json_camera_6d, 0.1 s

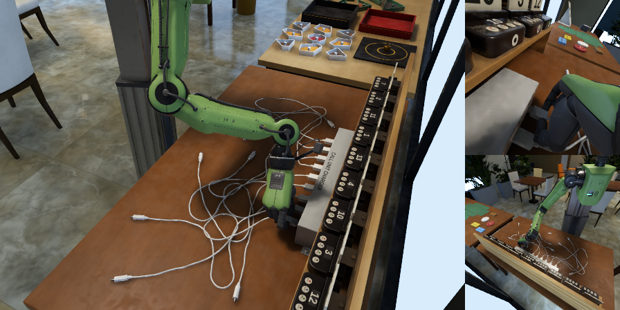R 137 166 900, 23 80 56, -42 60 -68, 6, tips 17 32 106, 18 61 108, 6 45 63, -10 43 55. Base. Camera 1536, 1 -76 -65
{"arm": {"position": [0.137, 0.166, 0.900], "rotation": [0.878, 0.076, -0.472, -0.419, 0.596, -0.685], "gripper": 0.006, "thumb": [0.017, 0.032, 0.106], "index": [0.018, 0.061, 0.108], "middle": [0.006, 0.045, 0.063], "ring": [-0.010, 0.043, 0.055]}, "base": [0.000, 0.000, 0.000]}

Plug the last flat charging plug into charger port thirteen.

{"arm": {"position": [0.142, 0.166, 0.898], "rotation": [0.879, 0.074, -0.471, -0.418, 0.595, -0.686], "gripper": 0.000, "thumb": [0.019, 0.043, 0.102], "index": [0.020, 0.050, 0.103], "middle": [0.006, 0.044, 0.063], "ring": [-0.010, 0.043, 0.056]}, "base": [0.000, 0.000, 0.000]}
